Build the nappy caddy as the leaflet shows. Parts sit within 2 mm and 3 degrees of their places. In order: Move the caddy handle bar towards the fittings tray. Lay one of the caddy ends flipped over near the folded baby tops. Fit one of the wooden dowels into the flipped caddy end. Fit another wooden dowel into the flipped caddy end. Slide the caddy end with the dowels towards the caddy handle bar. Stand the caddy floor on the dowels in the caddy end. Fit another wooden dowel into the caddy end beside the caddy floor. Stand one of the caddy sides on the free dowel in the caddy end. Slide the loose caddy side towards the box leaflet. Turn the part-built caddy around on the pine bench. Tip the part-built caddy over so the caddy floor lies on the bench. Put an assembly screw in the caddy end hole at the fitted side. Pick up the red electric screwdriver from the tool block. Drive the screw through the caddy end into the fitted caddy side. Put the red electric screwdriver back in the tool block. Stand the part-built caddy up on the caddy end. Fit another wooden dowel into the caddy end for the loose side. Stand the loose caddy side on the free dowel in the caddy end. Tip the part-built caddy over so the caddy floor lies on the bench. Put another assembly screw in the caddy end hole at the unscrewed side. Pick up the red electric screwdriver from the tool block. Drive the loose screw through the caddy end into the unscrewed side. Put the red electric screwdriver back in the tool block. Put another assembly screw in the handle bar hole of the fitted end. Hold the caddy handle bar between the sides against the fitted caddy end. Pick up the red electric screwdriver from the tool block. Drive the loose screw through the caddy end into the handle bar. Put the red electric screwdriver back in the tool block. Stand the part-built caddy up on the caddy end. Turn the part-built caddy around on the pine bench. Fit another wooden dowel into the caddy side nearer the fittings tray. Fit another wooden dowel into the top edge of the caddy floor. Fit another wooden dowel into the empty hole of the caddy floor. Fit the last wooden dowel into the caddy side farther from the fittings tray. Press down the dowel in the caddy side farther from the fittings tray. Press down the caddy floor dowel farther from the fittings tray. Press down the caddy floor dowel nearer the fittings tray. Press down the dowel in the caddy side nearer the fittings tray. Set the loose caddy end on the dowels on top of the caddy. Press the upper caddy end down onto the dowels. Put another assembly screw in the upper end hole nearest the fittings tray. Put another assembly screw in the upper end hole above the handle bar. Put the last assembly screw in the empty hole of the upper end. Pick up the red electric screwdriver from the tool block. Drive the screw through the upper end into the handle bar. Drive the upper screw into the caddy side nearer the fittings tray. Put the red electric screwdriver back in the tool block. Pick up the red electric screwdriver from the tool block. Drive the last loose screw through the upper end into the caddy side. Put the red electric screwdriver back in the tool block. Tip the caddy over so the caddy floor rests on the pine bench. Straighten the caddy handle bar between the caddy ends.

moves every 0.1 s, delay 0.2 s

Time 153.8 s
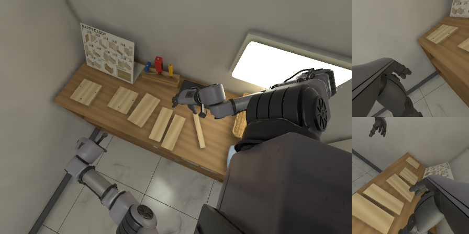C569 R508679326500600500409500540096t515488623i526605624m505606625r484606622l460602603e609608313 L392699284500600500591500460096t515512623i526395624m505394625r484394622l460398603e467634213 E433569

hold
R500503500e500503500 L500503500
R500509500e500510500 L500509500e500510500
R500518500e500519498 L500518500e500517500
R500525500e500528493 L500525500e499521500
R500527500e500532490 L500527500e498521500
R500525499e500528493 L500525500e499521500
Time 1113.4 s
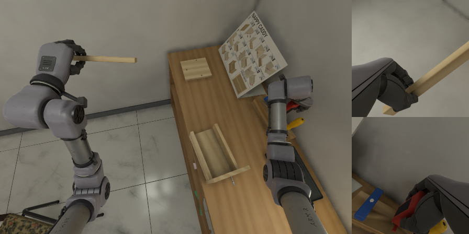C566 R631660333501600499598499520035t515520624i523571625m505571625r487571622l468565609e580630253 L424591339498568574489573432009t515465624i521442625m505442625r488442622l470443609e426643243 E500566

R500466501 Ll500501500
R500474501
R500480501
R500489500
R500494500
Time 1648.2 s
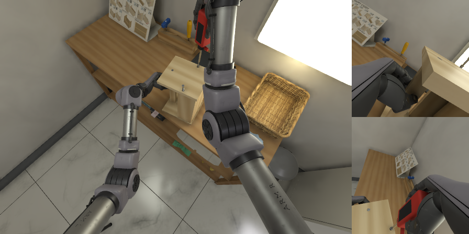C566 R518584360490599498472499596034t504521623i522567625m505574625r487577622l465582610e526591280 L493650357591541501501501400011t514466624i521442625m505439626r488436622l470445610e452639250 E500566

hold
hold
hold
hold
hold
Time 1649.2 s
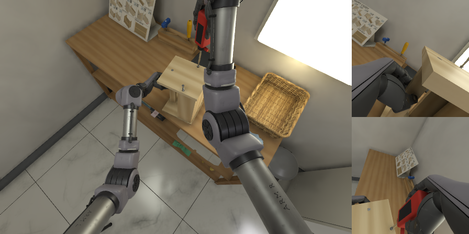C566 R518584360490599498472500596034t504521623i522567625m505574625r487577622l465582610e527591280 L493650357591541501501501400011t514466624i521442625m505439626r488436622l470445610e452639250 E500566

hold
hold
hold
hold
hold
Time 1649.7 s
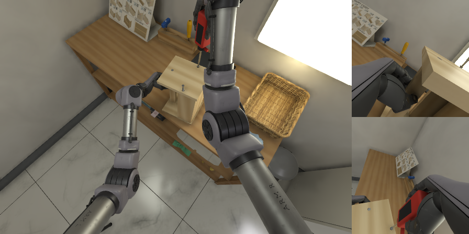C566 R518584360490599497472500596034t504521623i522567625m505574625r487577622l465582610e527591280 L493650357591541501501501400011t514466624i521442625m505439626r488436622l470445610e452639250 E500566

hold
hold
Rt524549478r500493499
hold
hold
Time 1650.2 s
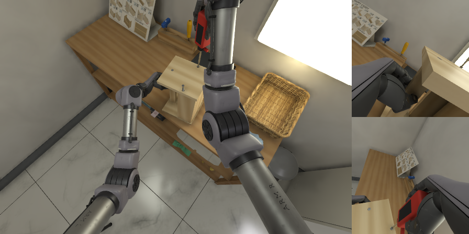C566 R518585360490599497472500596034t504521623i522567625m505574625r487577622l465582610e527591280 L493650357591541501501501400011t514466624i521442625m505439626r488436622l470445610e452639250 E500566

R500502500
hold
hold
hold
hold
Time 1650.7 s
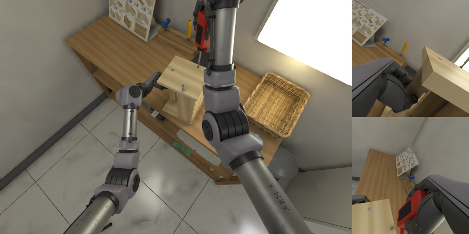C566 R518585360490599497472500596035t505521623i522567625m505574625r487577622l465582610e527591280 L493650357591541501501501400011t514466624i521442625m505439626r488436622l470445610e452639250 E500566

hold
hold
hold
hold
hold
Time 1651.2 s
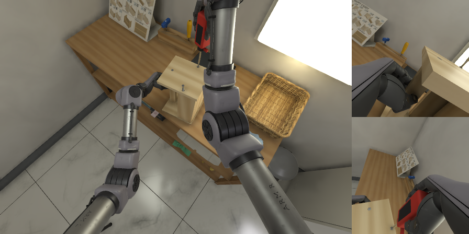C566 R518585360490599497472500596035t505521623i522567625m505574625r487577622l465582610e527591280 L493650357591541501501501400011t514466624i521442625m505439626r488436622l470445610e452639250 E500566

hold
hold
hold
hold
hold
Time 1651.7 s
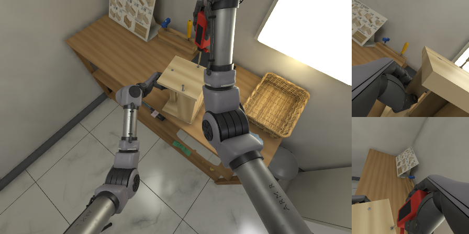C566 R518585360490599497472500596035t505521623i522567625m505574625r487577622l465582610e527591280 L493650357591541501501501400011t514466624i521442625m505439626r488436622l470445610e452639250 E500566

hold
hold
hold
hold
hold
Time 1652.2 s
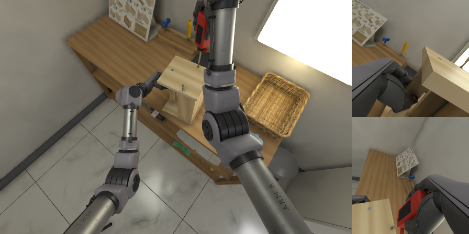C566 R518585360490599497472500596035t506520623i522568625m505573625r487576622l465582610e526591280 L493650357591541501501501400011t514466624i521442625m505439626r488436622l470445610e452639250 E500566

Rt518549477i498475490r500494499
hold
Rt514548478i498473490r500495499
hold
hold
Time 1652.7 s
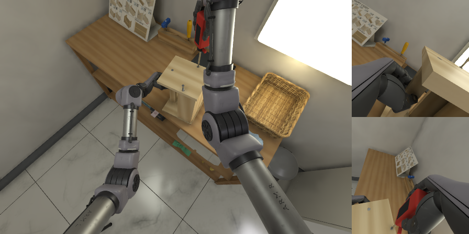C566 R518585360490599497473500596035t512521624i522570625m505573625r487574622l465582610e526592280 L493650357591541501501501400011t514466624i521442625m505439626r488436622l470445610e452639250 E500566

Rt511548478
hold
hold
Rt510548478
hold
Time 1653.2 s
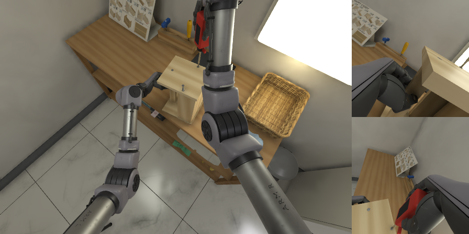C566 R518585360490599498474500597035t511521624i522570625m505573625r487574622l465582610e526592280 L493650357591541501501501400011t514466624i521442625m505439626r488436622l470445610e452639250 E500566

hold
hold
Rt511547479
hold
hold
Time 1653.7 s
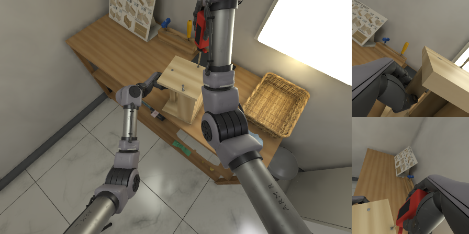C566 R518585360490599498474500597035t508521623i522569625m505573625r487575622l465582610e526592280 L493650357591541501501501400011t514466624i521442625m505439626r488436622l470445610e452639250 E500566

hold
hold
hold
hold
R501502500
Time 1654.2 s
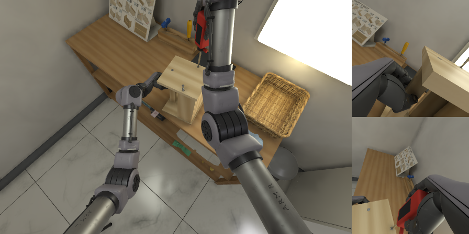C566 R518585360490599498474500597035t505521623i522568625m505574625r487576622l465582610e526592280 L493650357591541501501501400011t514466624i521442625m505439626r488436622l470445610e452639250 E500566

R500503500
R500504499
R500504499
hold
R500505499
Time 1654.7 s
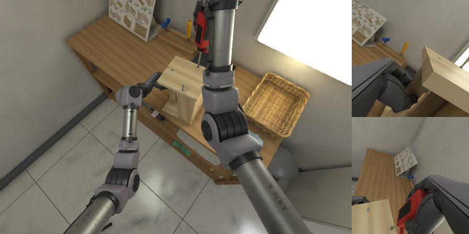C566 R518585360490599498474499597034t504521623i522568625m505574625r487577622l465582610e526592280 L493650357591541501501501400011t514466624i521442625m505439626r488436622l470445610e452639250 E500566

hold
R500506499
Ri498477491
hold
R501506499t524547481i498480492
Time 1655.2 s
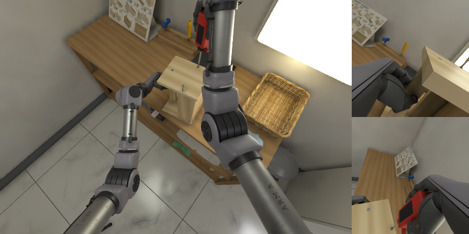C566 R518585360490599498473499596033t497521621i522565624m505574625r486578622l465582610e526592280 L493650357591541501501501400011t514466624i521442625m505439626r488436622l470445610e452639250 E500566

R501507499t528547481i498482493m500481494
Rt530547481
Rt531548480
R501508499
Rt532548480
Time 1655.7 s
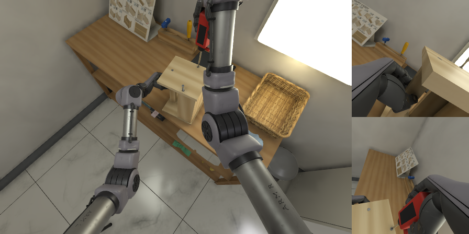C566 R518585360490599498472499596031t494522620i522563624m505574625r486579622l465582610e526592280 L493650357591541501501501400011t514466624i521442625m505439626r488436622l470445610e452639250 E500566

R500508499t533548479r500491498
R500509499
Rt533549478r500491498
hold
Ri498480492r500493499
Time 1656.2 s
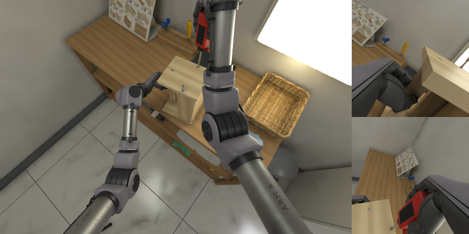C566 R518585360490599498472499596033t499521622i522565624m505574625r487577622l465582610e526592280 L493650357591541501501501400011t514466624i521442625m505439626r488436622l470445610e452639250 E500566

R500510499
hold
hold
R501510499
R501511499
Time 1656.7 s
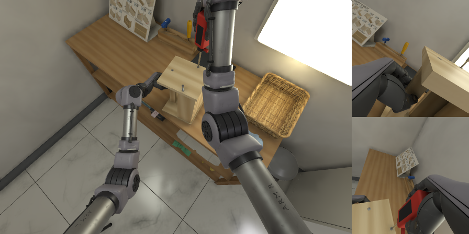C566 R518586360490599498472499596034t503521622i522567625m505574626r487577622l465582610e526592280 L493650357591541501501501400011t514466624i521442625m505439626r488436622l470445610e452639250 E500566

hold
Rt516548480m500482495
hold
hold
Rt527546482i499482493m500481494r501491498
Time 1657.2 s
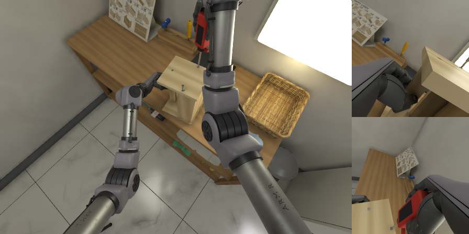C566 R518586360490599498471499596031t493522620i522563624m505575626r486579622l465582610e526592280 L493650357591541501501501400011t514466624i521442625m505439626r488436622l470445610e452639250 E500566

Rt533546482i499485494 Lr501507499
hold
hold
Rt530548480i499483493r500493499 Lr502508498
hold
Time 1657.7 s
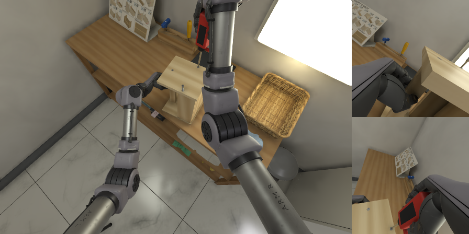C566 R518586360490599498472499596032t494522620i522563624m505574626r486578621l465582610e526593280 L493650357591541501501501400011t514466624i521442625m505439626r488435622l470445610e452639250 E500566

Rt532548480r500493499
hold
Rt533549479r500493499
R500510499
Rt534549479r500493499
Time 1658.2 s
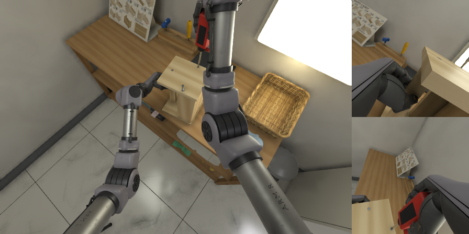C566 R518586360490599498471499596032t494522620i522563624m505574626r486578622l465582610e526593280 L493650357591541501501501400011t514466624i521442625m505439626r488435622l470445610e452639250 E500566

R501510499
R501510498
hold
Rr499493499
R500511499i498482493m499481493r499493499
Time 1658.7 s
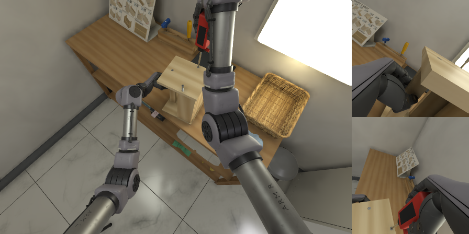C566 R518586360490600498471499596032t495521621i522563624m505574626r487577622l465582610e526593280 L493650357591541501501501400011t514466624i521442625m505439626r488435622l470445610e452639250 E500566

Rr499493499
Rt523547481m500482494
R500510498
hold
hold
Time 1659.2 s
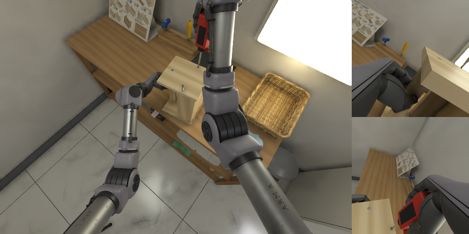C566 R518586360490600498471499596031t493522620i522563624m505574626r486578622l465582610e526593280 L493650357591541501501501400011t514466624i521442625m505439626r488435622l470445610e452639250 E500566

hold
R501509498499499500500
R501509498499495500500
R501508498499490500500
R501508497498487500500
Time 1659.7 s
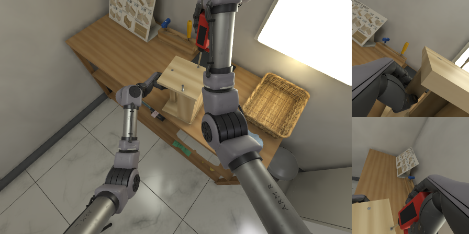C566 R518586360490600498468499595031t493522620i522563624m505574626r486578622l465582610e527593280 L493650357591541501501501400011t514466624i521442625m505439626r488435622l470445610e452639250 E500566

R501508497498484501500t524546482i498480492
R501507497499483501500
R501507497499483500500
R501507497499483500500t515547481i498476491m500483495
R501507498499485501500 Lr502509498
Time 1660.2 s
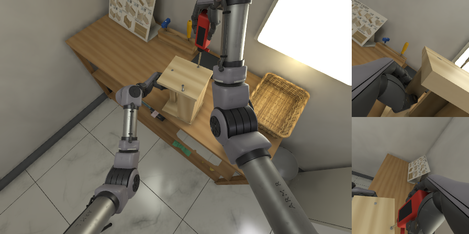C566 R519586359492600495444500583035t504521623i522567625m505574625r487576621l465582610e533590282 L493650357591541501501501400011t514466624i521442625m505439626r488435622l470445610e452639250 E500566

R501507498500487501500t510547480i498475490
R501507498500492500500
Rt508546480i498474490
hold
Rt507546481
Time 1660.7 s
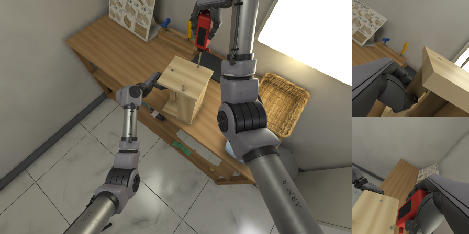C566 R519586359493600494431499572034t505521623i522568625m505574626r487576621l465582610e536588283 L493650357591541501501501400011t515466624i521442625m505439626r488436623l470445610e452639250 E500566

Rt506546481
hold
Rt505545481r501495499
R500506499499495500500
R500506498499492500500
R500505498499490500500
R500505499499490500500
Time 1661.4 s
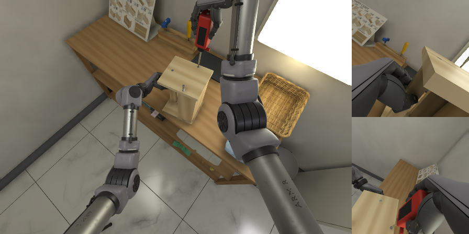C566 R519586359492599493430499571034t503522622i522568625m505574626r487576621l465582610e537587284 L493650356591541501501501400011t515466624i521442625m505440625r488436623l470445610e452639250 E500566

R501504499499491500500
R501503499499491500500 Lt509455475r501508498
R500501499t505545481r502495500
R500500499499494499500r502495500
R499498499r502495500
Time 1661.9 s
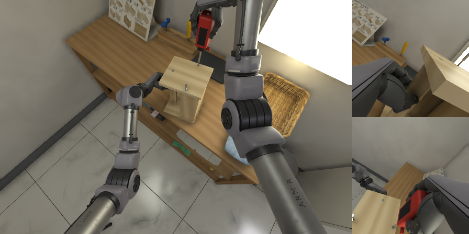C566 R519586359492599492422499563034t503521622i522568625m505574625r487576621l465582610e538585285 L493650356591541501501501400010t516467625i521443624m505441625r488438622l470445610e452639250 E500566

R499495499t505545481m501484496r502494500
R499491499m501484496r502494499
R500486499m501483495r502494499 Li498520490m500519488r501507498
R501480500m501483495r502493499
R501476501500497499500m501483495r502494499
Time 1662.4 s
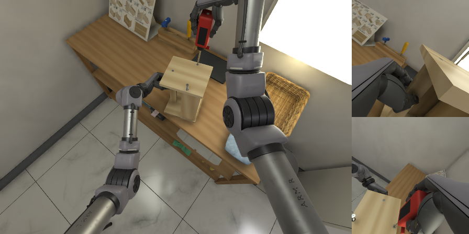C566 R519585359493599492421499562034t502522622i522568625m505574626r487577622l465582610e539583285 L493650356591541501501501400010t516468625i521444624m505442624r488439622l470445610e452639250 E500566

R501477501t511543483i498478491m501483495r502492499
R499484500t515541485i499481492m501482494r502491498
R500489500500499499500t517541486m501482494r502490498 Lt508454474m500518489r501507498
Rt518541486m501482494r502491499
Rm501482494r502491499
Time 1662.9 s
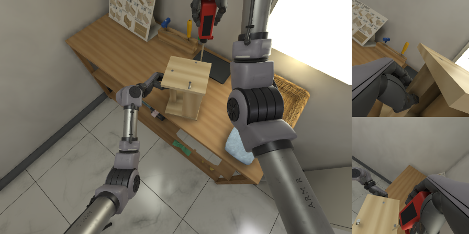C566 R519576359493599491420500560029t489524619i522563624m505574626r486580622l465582610e539575286 L493650357591541501501501400010t516468625i521444624m505443624r488440622l470445610e452639250 E500566

Rt519541486m501482494r502491499
R498500500m501482494r502491499
R491504497t520541486r502491499
R482510493r502491499
R477515490t521542485r502491499
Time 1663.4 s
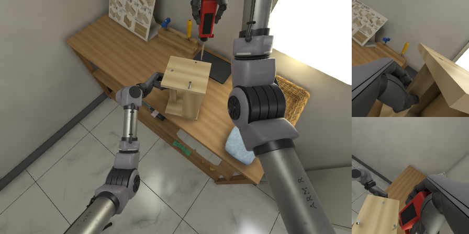C566 R518577358494599491419500559030t490524619i522563624m505574626r486580622l465582610e538576286 L493650357591541501501501400010t516468625i521444624m505443624r488441622l470445610e452639250 E500566

R476515490r502491498 Lt507454474r501507498
R479513491r502491498
R483510493
R491505497t520543484r502491499 Lm500517490r501508497
hold
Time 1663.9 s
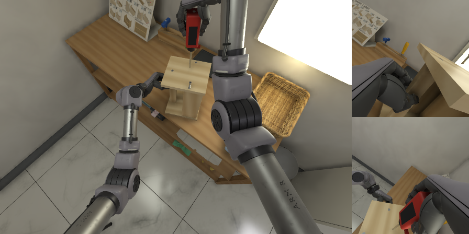C566 R508584354494599491420500559030t492523620i522563624m505574626r486580622l465582610e530585283 L493650357591541501501501400009t516468625i521444624m505443624r488441623l470445610e452639250 E500566

hold
hold
Rt519541486i499481492m500483494r502492499
Rt518534491i499485494m501485495r502493499
Rt517528494i499488496m501487496r502494499
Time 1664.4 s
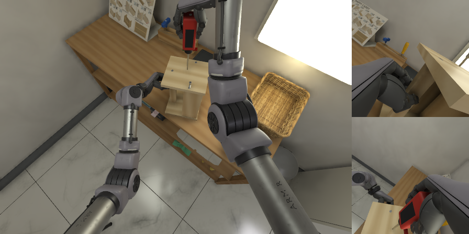C566 R506584353494599491419500559031t493523620i522564624m505574626r486580622l465582610e529585283 L493650357591541501501501400009t516468625i521444624m505443624r488441623l470445610e452639250 E500566

Rt514525496i499489497m501488497r502495499l500501500
Rt510523495i499489496m501490497r502496500
Rt507522496i500489497m501491498r502497500
Rt505521496i500490497m501492498r502497500l500501500
Rt505520496m501492498r502497500 Lt506454474i498519491r501509497
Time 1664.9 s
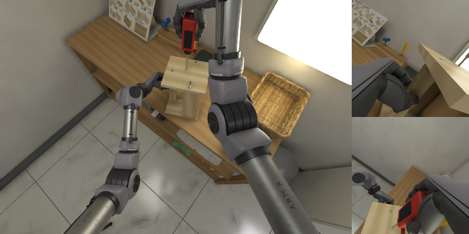C566 R506584353494599491419500559035t501520622i522567625m505574626r487577622l464583610e529585283 L493650357591541501501501400009t516468625i521444624m505443624r488441623l470445610e452639250 E500566

Rt505519497i500491497m501492498r502497500
R500499500t506519497i500491497m501492498r502497499l500501500
Rm501492498r502497499
Rt506519497i500492498m501493498r502497499
Rt506517497i500493498m501493498r502498500l500501500
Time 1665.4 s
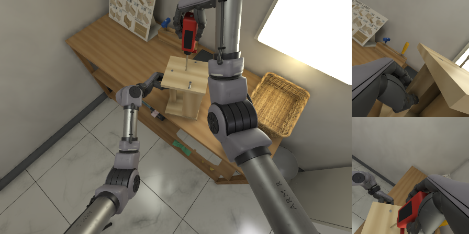C566 R506584353494599491419500559035t500519623i522566624m505573626r487577622l464584610e529585283 L493650357591541502501500400009t515468625i521444624m505443624r488441623l470445610e452639250 E500566

Rt507515498i500494498m501494498r501498500
Rt507514499i500494499m501494499r501499500 Lm500516491r501510496
Rt507513499i500494499m501495499r501498500l500501500
Rt506512499i500494499m501495499r501499500
Ri500493498m501495498r501499500
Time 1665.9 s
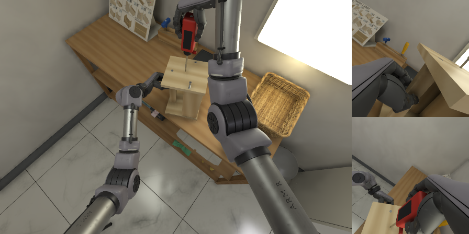C566 R506584353494599491419500559037t505519623i522568625m505574626r487576622l464586610e529585283 L493650357591541502501500400009t515468625i521444624m505443624r488441623l470445610e452639250 E500566

Ri500493498m501495498r501499500l500501500
Rt503511498i500493498r501499500
Rm501496499r501499500
hold
Rt503511499i500494499m501496499r501499500l500501500
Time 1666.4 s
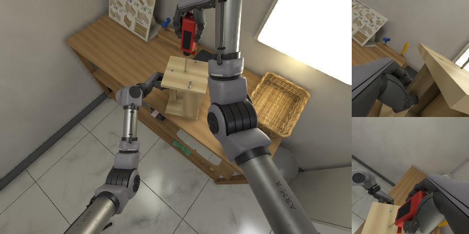C566 R506584353494599491419500559037t507518624i522569625m505573626r487575622l464587610e529585283 L493650357591541502501500400009t515468625i521444624m505443624r488441623l470445610e452639250 E500566

Ri500494499m501496499r501499500
Ri500494499m501496499r501499500
Ri500494499m501496499r501499499
hold
Lt506454473i499518492m500515492
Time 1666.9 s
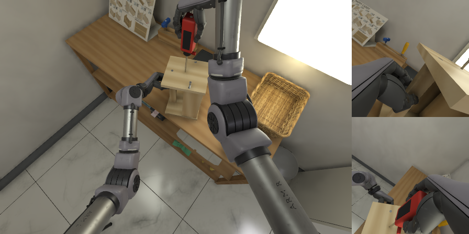C566 R506584353494599491419500559037t507519624i522569625m505573626r487575622l463587610e529585283 L493650357591541502501500400009t515468625i521444624m505443624r488441623l470445610e452639250 E500566

Ri500493498m501496499r501500500
Rt501516497i500491498m501495499r501500500
Rt498531491i499484495m501491497r501498500l500499500
Rt502546481i498476491m501486495r502495499
Rt505548479i498475490m501484495r502494499l500499500
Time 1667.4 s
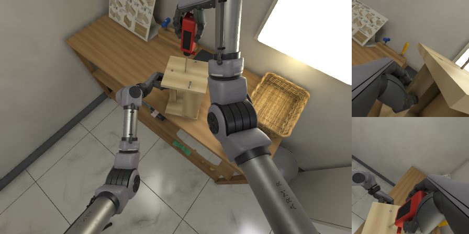C566 R506584353494599491419500559036t505519623i522568625m505573626r487576622l464587610e529585283 L493650357591541502501501400009t515467625i521444624m505442624r488441623l470445610e452639250 E500566

Ri498476490m501483494r502492498
Rt514545482i498478491m501482494r502491498
Rt517544483r502491498l499503499
Ri498480492r502491498
hold
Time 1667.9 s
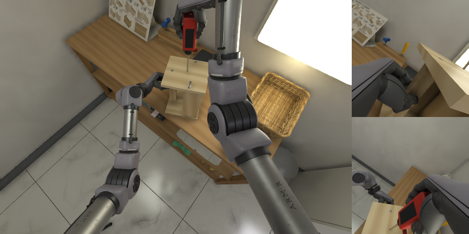C566 R506584353494599491419500559030t491523620i522563624m505574626r486580622l465582611e529585283 L493650357591541502501501400009t515467625i521444624m505442624r488441623l470445610e452639250 E500566

hold
R500489501 Lt502474490i499509496m500508496r501506498
R500479501t520544484r502491499l499504499 Lt500501500i500501500m500501500r500501500
R501471500 Li500499500m500499500r500499500l500499500
R501472500
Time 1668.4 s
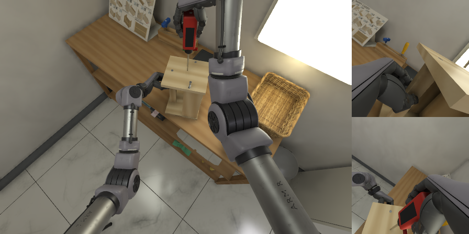C566 R506580353494599491420500559030t491523620i522563624m505574626r486580622l465582611e529582283 L493650357591541502502501400011t515469625i521444624m505442624r488441623l470445610e452639250 E500566

R500474500t520545483r502491499 Lt500499500i500499500m500499500r500498500l500498500
R500479500 Li500499500m500499500l500498500
R500486500 Lt500503499i501495500m500495500r500495500l499495500
R500494500 Lt500507499i501490501m500490501r499491499l498489500
Rt520545483r502491498 Lt500511499i501487501m500487501r499490499
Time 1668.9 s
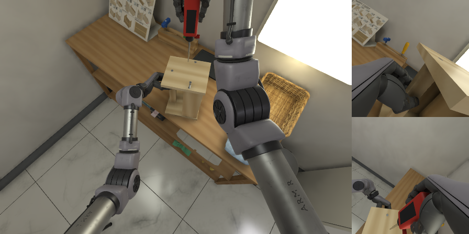C566 R507569353494599491419501559031t493523621i522564624m505574626r486580622l464584611e531573285 L493650357591541502502500400016t515471625i522441624m505440624r488438623l470442610e452639250 E500566

Lt500510500i501486501m500487501r499490499l497487500
Lt500507500i501489500m500490500r499491500l498490500
Li501494500m500495500l498491500
Li500498500
hold
